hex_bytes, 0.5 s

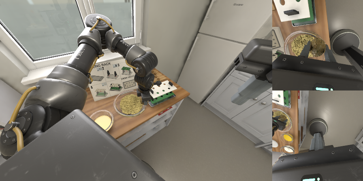R 253 173 142, 0 100 0, 82 0 -57, 0. L 57 471 371, 9 98 15, 12 14 -98, 43. Base. Head 34 46. Camera 643, 0 72 70, 100 0 0

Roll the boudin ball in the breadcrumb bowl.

800800800800800800FF163B62D91B7FA8413C89D0800800800800800
